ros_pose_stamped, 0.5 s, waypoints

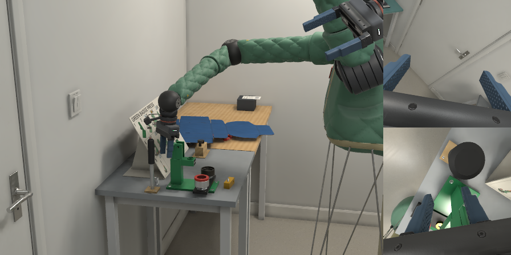R 777 22 160, 7 5 -100, 69 -72 2, 45. L 220 762 704, 88 24 -40, 41 -82 41, 110. Base. Camera 236 1937 842, 21 -94 -28, -98 -22 -1
right_pose: {position: {x: 0.7771, y: 0.0218, z: 0.1601}, orientation: {x: -0.927, y: -0.372, z: -0.043, w: 0.008}}
right_gripper: {position: 0.0448}
left_pose: {position: {x: 0.2196, y: 0.7624, z: 0.7036}, orientation: {x: 0.782, y: 0.299, z: 0.544, w: 0.051}}
left_gripper: {position: 0.1100}
base: {forward: 0.0000, left: 0.0000, turn_left: 0.000}

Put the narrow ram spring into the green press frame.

right_pose: {position: {x: 0.8407, y: -0.0284, z: 0.0543}, orientation: {x: -0.871, y: -0.491, z: -0.001, w: 0.002}}
left_pose: {position: {x: 0.2192, y: 0.7631, z: 0.7033}, orientation: {x: 0.782, y: 0.299, z: 0.544, w: 0.051}}
